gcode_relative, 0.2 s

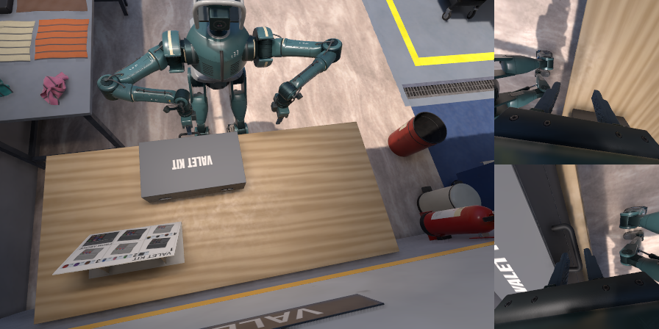R 359 -191 128, 26 0 -97, -97 -1 -26, 28. L 365 249 195, 2 -1 -100, 100 1 2, 60. Base. Camera 942 -106 1287, -30 14 -94, 16 98 10

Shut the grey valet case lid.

T1 G91 G1 X-8.8 Y6.4 Z26.9 A0.3 B1.7 C0.0 S68.1
